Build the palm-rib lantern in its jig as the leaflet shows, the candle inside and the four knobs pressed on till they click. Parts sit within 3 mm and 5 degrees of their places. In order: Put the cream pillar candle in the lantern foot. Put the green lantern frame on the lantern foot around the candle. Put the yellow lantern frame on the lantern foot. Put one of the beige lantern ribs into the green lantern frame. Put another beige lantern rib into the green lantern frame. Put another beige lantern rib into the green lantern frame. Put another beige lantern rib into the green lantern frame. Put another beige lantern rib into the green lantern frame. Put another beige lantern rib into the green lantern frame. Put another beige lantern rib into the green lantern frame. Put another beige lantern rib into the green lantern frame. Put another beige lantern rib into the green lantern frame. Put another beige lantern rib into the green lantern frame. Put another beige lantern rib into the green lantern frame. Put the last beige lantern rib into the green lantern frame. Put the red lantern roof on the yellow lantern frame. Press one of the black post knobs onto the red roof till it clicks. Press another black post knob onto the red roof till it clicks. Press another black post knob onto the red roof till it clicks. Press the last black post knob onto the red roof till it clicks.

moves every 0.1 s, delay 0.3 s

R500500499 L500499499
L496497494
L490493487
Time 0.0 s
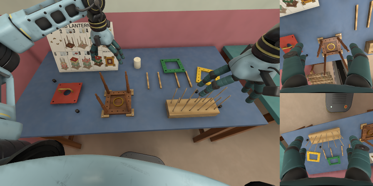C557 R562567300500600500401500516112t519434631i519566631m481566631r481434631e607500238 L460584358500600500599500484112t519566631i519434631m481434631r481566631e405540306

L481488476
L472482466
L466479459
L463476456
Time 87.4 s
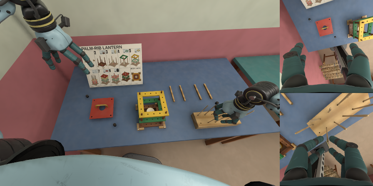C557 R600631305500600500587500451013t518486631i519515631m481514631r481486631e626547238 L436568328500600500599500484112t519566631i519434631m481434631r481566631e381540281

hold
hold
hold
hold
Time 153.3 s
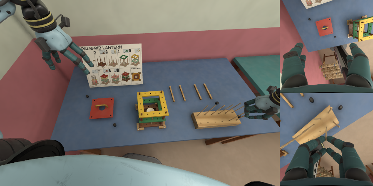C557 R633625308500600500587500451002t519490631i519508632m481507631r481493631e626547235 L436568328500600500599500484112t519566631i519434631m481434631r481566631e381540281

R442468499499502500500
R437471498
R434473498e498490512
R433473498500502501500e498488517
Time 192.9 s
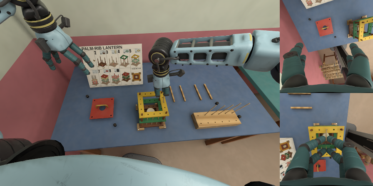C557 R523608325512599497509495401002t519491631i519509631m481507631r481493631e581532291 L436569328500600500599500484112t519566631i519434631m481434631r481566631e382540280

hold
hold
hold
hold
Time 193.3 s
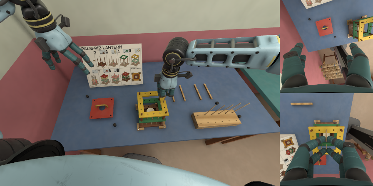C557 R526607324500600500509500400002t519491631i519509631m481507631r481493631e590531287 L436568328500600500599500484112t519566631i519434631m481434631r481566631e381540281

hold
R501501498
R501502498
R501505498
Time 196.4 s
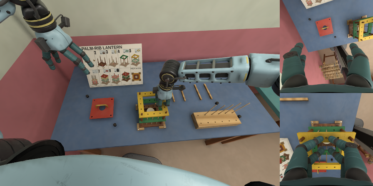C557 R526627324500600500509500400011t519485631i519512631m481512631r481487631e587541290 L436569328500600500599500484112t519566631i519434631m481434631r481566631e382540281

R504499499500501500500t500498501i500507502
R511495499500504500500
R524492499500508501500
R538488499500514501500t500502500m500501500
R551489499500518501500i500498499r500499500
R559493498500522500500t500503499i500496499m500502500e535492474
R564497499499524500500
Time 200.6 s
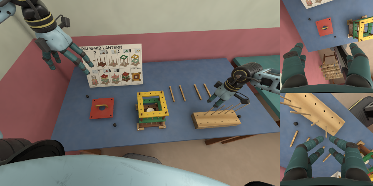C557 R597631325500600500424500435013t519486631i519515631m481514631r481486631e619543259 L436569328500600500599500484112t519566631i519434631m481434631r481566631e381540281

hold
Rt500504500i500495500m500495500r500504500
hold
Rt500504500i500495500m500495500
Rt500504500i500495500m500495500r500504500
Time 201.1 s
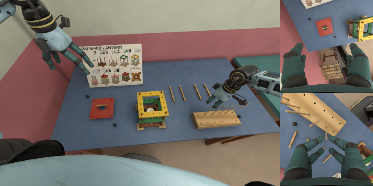C557 R597633325500600500424500435013t519486631i519515631m481514631r481486631e619544260 L436569328500600500599500484112t519566631i519434631m481434631r481566631e381540281

Rt500504500i500495500m500495500r500504500
Rt500504500i500495500m500495500r500504500
Rt500499500i500500499r500504500
Rt500502499i500496498m500498499r500501499
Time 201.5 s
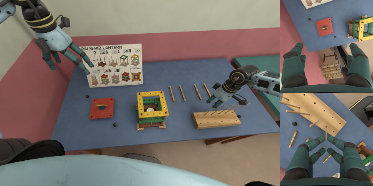C557 R597633325500600500424500435003t519490631i519510631m481509631r481490631e619544260 L436569328500600500599500484112t519566631i519434631m481434631r481566631e381540281

Rr500501499
R501500498t500504499i500495499m500497498r500502499
R502500497t500503499
R502500496
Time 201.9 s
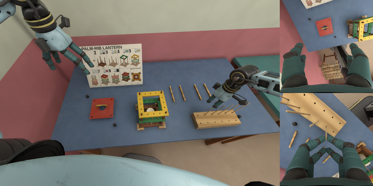C557 R597633325500600500424500435002t519491631i519509631m481506632r481492631e619544260 L436569328500600500599500484112t519566631i519434631m481434631r481566631e381540281

hold
hold
hold
hold
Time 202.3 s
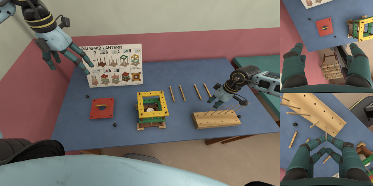C557 R598633325500600500424500435000t519492631i519508632m481506631r481492631e619544259 L436569328500600500599500484112t519566631i519434631m481434631r481566631e381540281

Rt500501499i500498499m500499499r500501499
Rt500499500i500501500m500499500r500499500
R500499499t500496500i500505500m500504500r500497500
Rt500494500i500508500m500508500r500494500
Rt500495500i500506500
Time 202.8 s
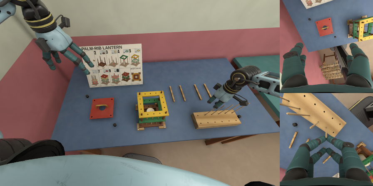C557 R598633325500600500424500435000t519492631i519507631m481506631r481492631e619544259 L436569328500600500599500484112t519566631i519434631m481434631r481566631e381540281

hold
hold
hold
R500496499
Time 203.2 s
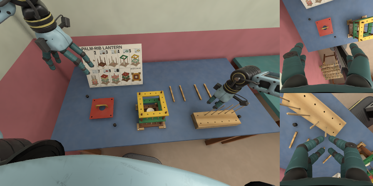C557 R598633325500600500424500435011t519487631i519514632m481513631r481487631e619544259 L436569328500600500599500484112t519566631i519434631m481434631r481566631e381540281

R500489499
R499480500
R498473501
R498474501
R499483500
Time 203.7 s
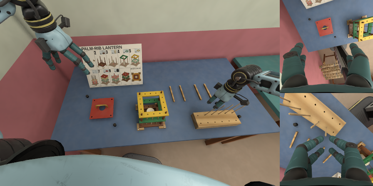C557 R598631325500600500424500435012t519486631i519515632m481514631r481486631e619543259 L436569328500600500599500484112t519566631i519434631m481434631r481566631e381540281

hold
hold
hold
hold
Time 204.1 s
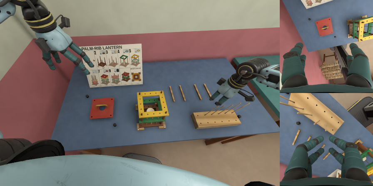C557 R598624325500600500424500435012t519486631i519515632m481514631r481486631e620541257 L436569328500600500599500484112t519566631i519434631m481434631r481566631e381540281

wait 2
R504508495500501500500
R507517492
R508523492
R505523495
R502517497
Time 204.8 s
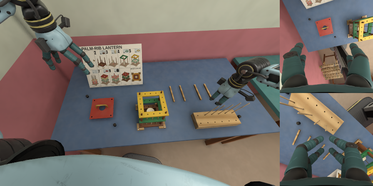C557 R598624325500600500424500435012t519486631i519515632m481514631r481486631e620541257 L436569328500600500599500484112t519566631i519434631m481434631r481566631e381540281

R500511498
hold
hold
R500500499
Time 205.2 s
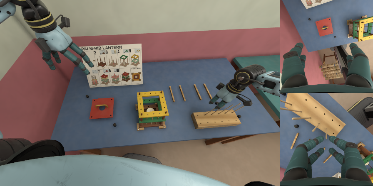C557 R600631323500600500424500435012t519486631i519515632m481514631r481486631e620544257 L436569328500600500599500484112t519566631i519434631m481434631r481566631e381540281

Rt500504500i500494499m500495500r500505500
hold
Rt500504500i500494499
Rt500505500i500495500m500495500r500505500
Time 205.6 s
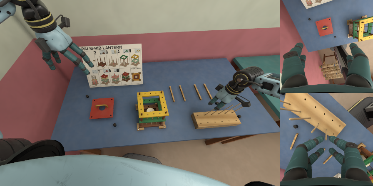C557 R600633323500600500424500435012t519486631i519515632m481514631r481486631e620544257 L436569328500600500599500484112t519566631i519434631m481434631r481566631e381540281

Ri500496500m500495500r500505500
Rt500499500i500501500r500505500
Rt500502499i500497498m500498499r500502499
Rm500499499
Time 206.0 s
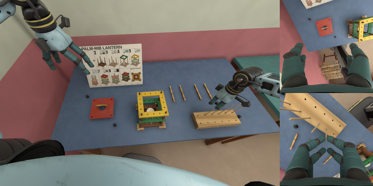C557 R600633323500600500424500435002t519491631i519509631m481509631r481492631e620544257 L436569328500600500599500484112t519566631i519434631m481434631r481566631e381540281

Ri500496499m500498499r500502499
R498500501r500502499
R496500502
Ri500496499
R498499501
hold
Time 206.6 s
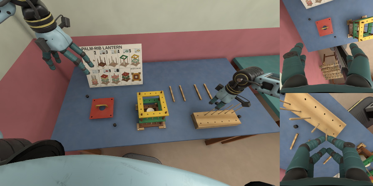C557 R600633323500600500424500435002t519491631i519509631m481507631r481493631e620544257 L436569328500600500599500484112t519566631i519434631m481434631r481566631e381540281

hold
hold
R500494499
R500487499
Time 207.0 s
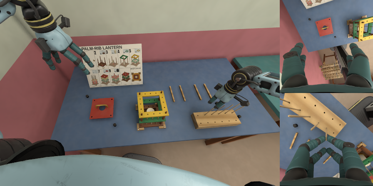C557 R599633324500600500424500435001t519491631i519509631m481507631r481493631e620544258 L436569328500600500599500484112t519566631i519434631m481434631r481566631e381540281

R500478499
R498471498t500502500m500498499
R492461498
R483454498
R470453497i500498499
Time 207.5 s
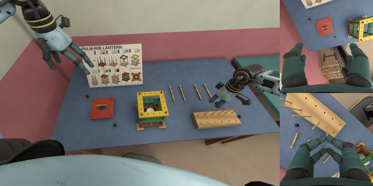C557 R599629324500600500424500435000t519492631i519507631m481507631r481493631e620543257 L436569328500600500599500484112t519566631i519434631m481434631r481566631e381540281

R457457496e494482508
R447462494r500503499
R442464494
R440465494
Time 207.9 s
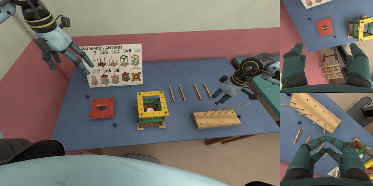C557 R594616324500600501424500436000t519493631i519507631m481507631r481493631e621540255 L436569328500600500599500484112t519566631i519434631m481434631r481566631e381540281

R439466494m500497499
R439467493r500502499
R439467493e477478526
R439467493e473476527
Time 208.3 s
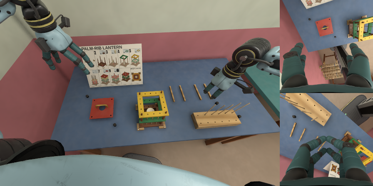C557 R577604322500600500424501436000t519493631i519507631m481507631r481494631e618534259 L436569328500600500599500484112t519566631i519434631m481434631r481566631e382540281

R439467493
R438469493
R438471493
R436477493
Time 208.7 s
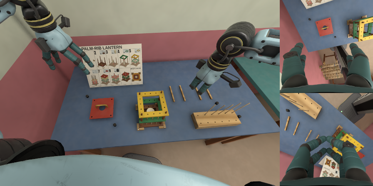C557 R557593320501600500424501435000t519493631i519507631m481507631r481493631e611527267 L436569328500600500599500484112t519566631i519434631m481434631r481566631e382540281

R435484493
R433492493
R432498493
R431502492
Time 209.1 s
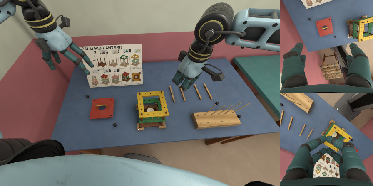C557 R537583319501600500424501435000t519493631i519507631m481507631r481493631e600520276 L436569328500600500599500484112t519566631i519434631m481434631r481566631e382540281

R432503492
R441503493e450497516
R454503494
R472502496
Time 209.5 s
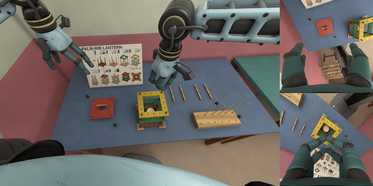C557 R516582317501600500424501435000t519493631i519507631m481507631r481493631e584517285 L436569328500600500599500484112t519566631i519434631m481434631r481566631e382540281

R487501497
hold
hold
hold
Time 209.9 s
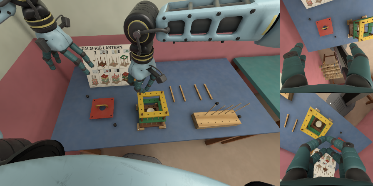C557 R499583315501600500424500435000t519493631i519507631m481507631r481493631e570516289 L436569328500600500599500484112t519566631i519434631m481434631r481566631e382540281

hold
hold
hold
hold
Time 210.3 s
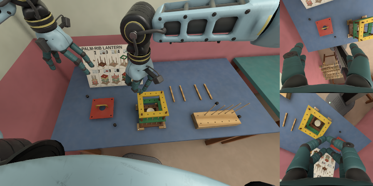C557 R498583315500600500424500435000t519493631i519507631m481507631r481493631e569516289 L436569328500600500599500484112t519566631i519434631m481434631r481566631e382540281

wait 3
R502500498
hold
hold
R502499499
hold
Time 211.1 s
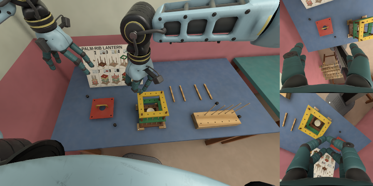C557 R498583315500600500424500435000t519493631i519507631m481507631r481493631e569516289 L436569328500600500599500484112t519566631i519434631m481434631r481566631e382540281

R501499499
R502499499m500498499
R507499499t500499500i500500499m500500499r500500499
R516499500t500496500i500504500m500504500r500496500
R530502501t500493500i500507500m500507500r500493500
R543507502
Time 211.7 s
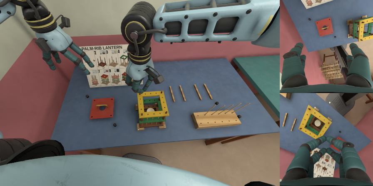C557 R498583315500600500424500435000t519493631i519507631m481507631r481493631e570516289 L436569328500600500599500484112t519566631i519434631m481434631r481566631e382540281

R554515503
R560521504
R563525504
R563527504
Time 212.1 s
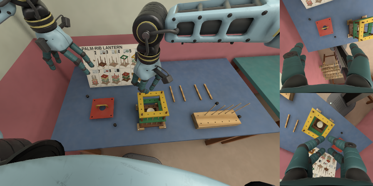C557 R506583316500600500424500435008t519487631i519512631m481512631r481488631e577517287 L436569328500600500599500484112t519566631i519434631m481434631r481566631e382540281

R564527504
R564527504
R564527504
R564527504
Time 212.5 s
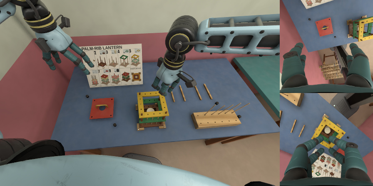C557 R525591317499600500424499435012t519486631i519514631m481514631r481486631e592521282 L436569328500600500599500484112t519566631i519434631m481434631r481566631e382540281

R564527505e530517474
R564528504e526515474
R564528505
R564527505
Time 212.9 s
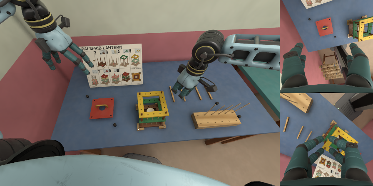C557 R546600320499600500424499435012t519486631i519514631m481514631r481486631e606527274 L436569328500600500599500484112t519566631i519434631m481434631r481566631e382540281

R565527505
R564527505
R564527505
R562526505
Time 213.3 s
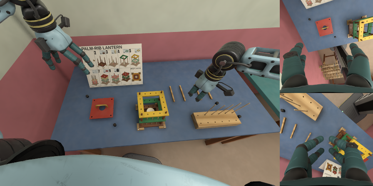C557 R567609322499600500424499435012t519486631i519514631m481514631r481486631e614533265 L436569328500600500599500484112t519566631i519434631m481434631r481566631e382540281

R554523504
R543518503
R526510501501499499500
R513504500
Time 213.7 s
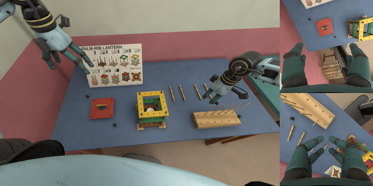C557 R587618324499600499424499435012t519486631i519514631m481514631r481486631e619538258 L436569328500600500599500484112t519566631i519434631m481434631r481566631e381540281

hold
hold
hold
hold
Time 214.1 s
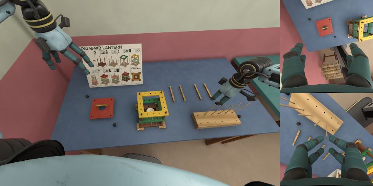C557 R598623325499600500424499435012t519486631i519514631m481514631r481486631e620541256 L436569328500600500599500484112t519566631i519434631m481434631r481566631e381540281

hold
hold
R498499500
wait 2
R499500499
hold
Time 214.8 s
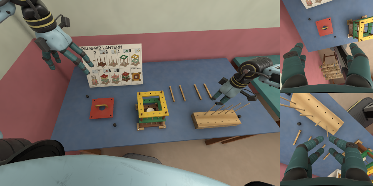C557 R599623325500600500424500435012t519486631i519514631m481514631r481486631e620541256 L436569328500600500599500484112t519566631i519434631m481434631r481566631e381540281

hold
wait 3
R497509500
R496519501500501499500
R496525500
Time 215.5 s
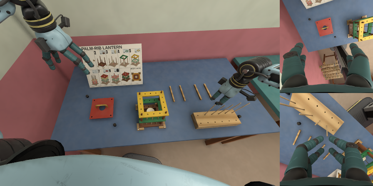C557 R598623325500600500424500435012t519486631i519514631m481514631r481486631e620541256 L436569328500600500599500484112t519566631i519434631m481434631r481566631e381540281

R498523500
R499517499500500500500
R499511499
hold
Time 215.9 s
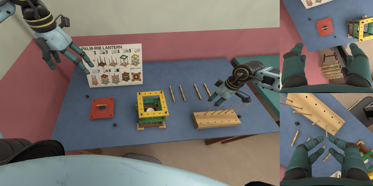C557 R597629326501600500424500435012t519486631i519514631m481514631r481486631e619542259 L436569328500600500599500484112t519566631i519434631m481434631r481566631e381540281

R500502498
hold
Rt500505500i500496500m500496500r500505500
hold
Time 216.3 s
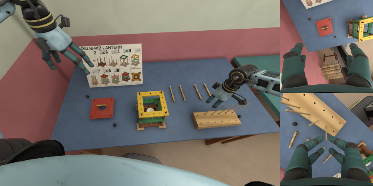C557 R597632326500600500424500435012t519486631i519514631m481514631r481486631e619544260 L436569328500600500599500484112t519566631i519434631m481434631r481566631e381540281

Rt500505500i500496500m500496500
Rt500505500i500496500m500496500r500505500
Rt500505500i500496500m500496500r500505500
Rt500501500i500501500m500496500
Rm500496500r500503500
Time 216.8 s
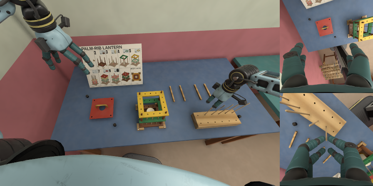C557 R597633325500600500424500435004t519490631i519511631m481511631r481490631e619544260 L436569328500600500599500484112t519566631i519434631m481434631r481566631e381540281

Rt500503498i500496498m500498499r500502499
hold
R502499497
R504499496i500496499
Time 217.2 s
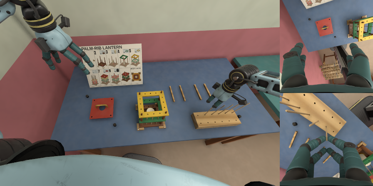C557 R597632325500600500424500435003t519492632i519511631m481508631r481494631e619544260 L436569328500600500599500484112t519566631i519434631m481434631r481566631e381540281

R504499496
hold
hold
hold
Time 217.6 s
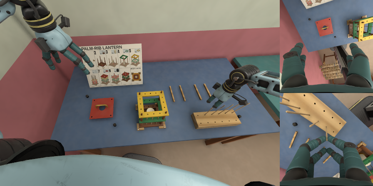C557 R598632325500600500424500435001t519493631i519510631m481508631r481494631e619544259 L436569328500600500599500484112t519566631i519434631m481434631r481566631e381540281

R501494498
R501487498
R501478498
R499470498
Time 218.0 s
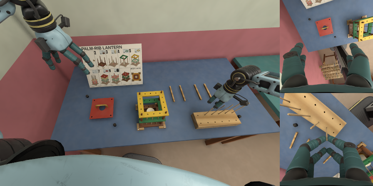C557 R598632325500600500424500435001t519493631i519510631m481508631r481494631e619544259 L436569328500600500599500484112t519566631i519434631m481434631r481566631e381540281

R493461498
R484454498
R470453496
R458457495
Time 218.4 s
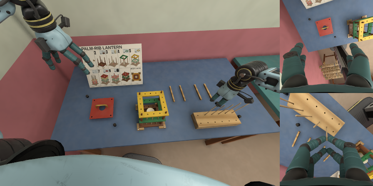C557 R598625324500600500424500435001t519493631i519510631m481508631r481494631e620543257 L436569328500600500599500484112t519566631i519434631m481434631r481566631e381540281

R448462494
R443465494
R440466494
R439466494e483480524
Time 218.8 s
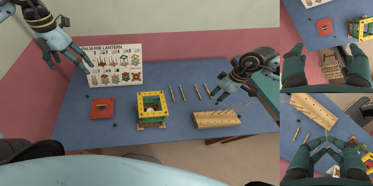C557 R589611323501600500424501435001t519493631i519510631m481508631r481494631e620538255 L436569328500600500599500484112t519566631i519434631m481434631r481566631e381540281

R439466493e480478525
R439467493
R439467493
R439467493500500501500
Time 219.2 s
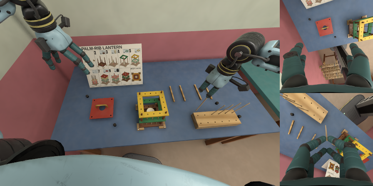C557 R570600322501600500424501435001t519493631i519510631m481508631r481494631e617533261 L436569328500600500599500484112t519566631i519434631m481434631r481566631e382540281

R438468493
R438471493
R436477493
R435484493e457484528
